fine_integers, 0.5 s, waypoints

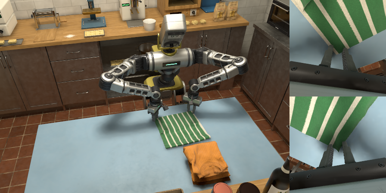R 307 -150 834, 0 0 -100, 76 -65 0, 25. L 288 97 836, 0 0 -100, -65 -76 0, 25. Base. Camera 1450 -397 1932, -78 12 -62, 18 98 -2
30717,-14958,83450,28498,13215,-42,2474,28790,9723,83584,-29477,10850,-14,2496,0,0,0

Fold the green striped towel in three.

30729,-14949,83179,28494,13216,-35,1974,28856,9687,83315,-29514,10718,-26,2073,-45,0,0
